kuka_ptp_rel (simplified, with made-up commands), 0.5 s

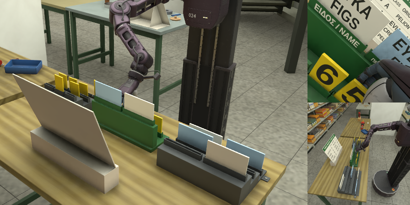R joints 75 25 -111 84 32 -58 97, 579 -81 75, 4 0 -100, 99 -16 4, 31, tips 12 18 105, 18 61 106, 3 61 106, -9 34 55, -18 33 50. Torso joints 803. Base. Camera 1605 559 731, -79 -41 -46, -48 88 4

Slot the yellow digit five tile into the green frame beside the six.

GRIP(48.5)
SET_index({index_x 0.2, index_y -0.9, index_z -0.9})
SET_middle({middle_x 0.7, middle_y 1.1, middle_z 0.1})
